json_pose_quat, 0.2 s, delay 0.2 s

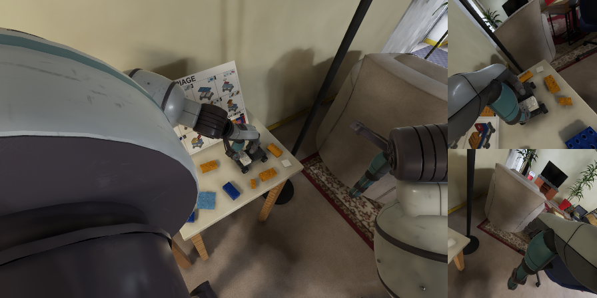R 596 73 1000, 0 0 -100, 100 0 0, 119, tips 21 -14 152, 30 130 154, 6 130 155. L 445 404 833, 4 0 -100, -100 -3 -4, 42, tips 21 -27 153, 29 -89 155, 6 -89 154. Base. Head 58 53. Camera 144 63 1454, 31 51 -80, 85 -52 0
{"right": {"position": [0.596, 0.073, 1.000], "rotation": [0.000, -0.707, -0.707, 0.000], "gripper": 0.119, "thumb": [0.021, -0.014, 0.152], "index": [0.030, 0.130, 0.154], "middle": [0.006, 0.130, 0.155]}, "left": {"position": [0.445, 0.404, 0.833], "rotation": [0.016, -0.717, 0.697, -0.013], "gripper": 0.042, "thumb": [0.021, -0.027, 0.153], "index": [0.029, -0.089, 0.155], "middle": [0.006, -0.089, 0.154]}, "base": [0.000, 0.000, 0.000], "head": [1.021, 0.930]}

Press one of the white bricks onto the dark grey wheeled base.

{"right": {"position": [0.597, 0.073, 0.999]}, "left": {"position": [0.446, 0.407, 0.833], "rotation": [0.003, -0.717, 0.697, -0.003], "gripper": 0.027, "thumb": [0.022, -0.034, 0.153], "index": [0.029, -0.079, 0.155], "middle": [0.006, -0.081, 0.154]}}
